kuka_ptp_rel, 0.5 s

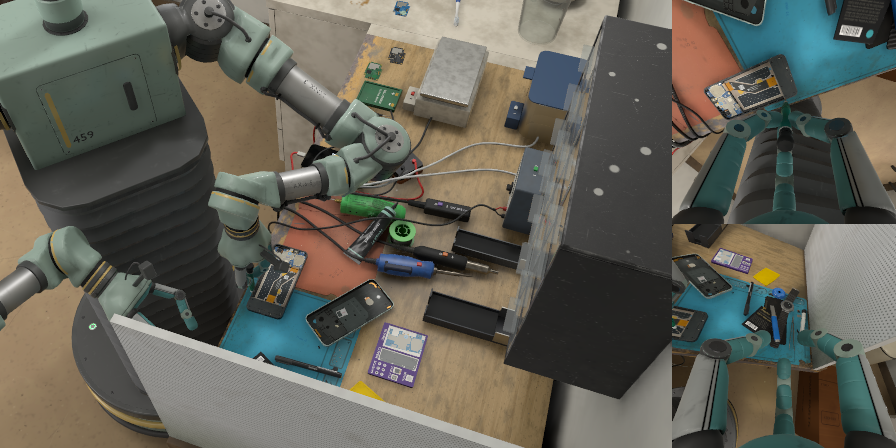R joints 78 31 -127 142 15 -94 -130, 411 -30 141, 71 50 -50, 49 -86 -15, 36, tips 0 -26 146, 23 13 147, -22 12 146. L joints 61 36 -78 134 115 -128 -80, 331 134 105, 0 0 -100, 78 -63 0, 6, tips 0 14 146, 10 -5 147, -8 -3 146. Torso joints 377. Base. Camera 1015 -79 1259, -50 29 -82, 48 87 1

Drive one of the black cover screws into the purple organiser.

R: PTP_REL {A1 0.03, A2 0.00, A3 0.03, A4 0.04, A5 0.07, A6 -0.03, A7 -0.01}
R: GRIP(35.7)
L: PTP_REL {A1 -6.27, A2 -1.64, A3 7.88, A4 -0.67, A5 5.81, A6 -10.84, A7 -49.89}
L: GRIP(33.5)
